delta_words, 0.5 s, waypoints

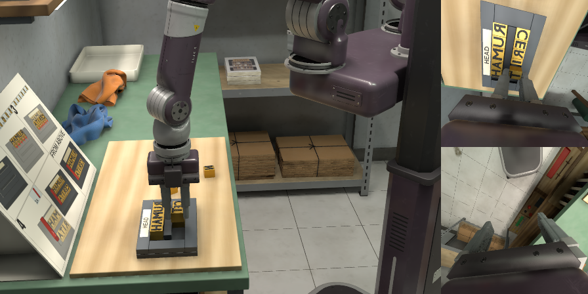R 232 475 1579, 0 100 0, -73 0 -69, 94. L -99 600 945, 0 100 1, 100 -1 5, 24. Base. Camera 675, -1 44 90, 100 2 0

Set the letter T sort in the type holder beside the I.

R tipaway 0 L right 1 down 7 close 13 B500500500
